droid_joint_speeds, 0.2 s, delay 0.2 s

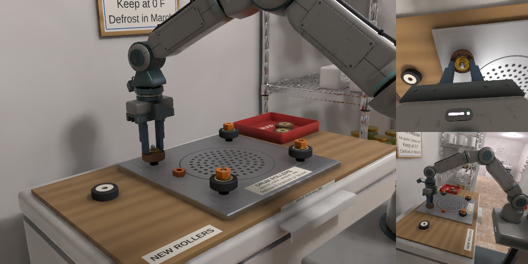R joints -5 45 12 74 -10 61 19, 668 132 73, 1 0 -100, 0 -100 0, 33. Torso joints 489. Camera -137 674 381, 73 -63 -27, -66 -75 -4

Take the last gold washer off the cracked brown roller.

[0.00, -0.07, 0.01, -0.07, 0.02, 0.14, -0.01, 1.00, 0.000]
